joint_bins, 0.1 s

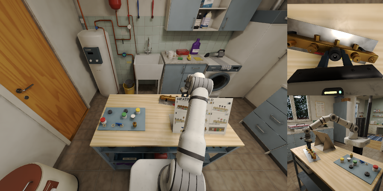R joints 22 59 60 0 61 -27, 714 -262 86, 0 0 -100, 9 -100 0, 37. Torso joints 575. Base. Head 0 42. Camera 8 150 753, 74 0 -67, 0 -100 0

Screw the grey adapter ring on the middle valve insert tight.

128 128 128 128 128 170 0 128 128 128 128 128 128
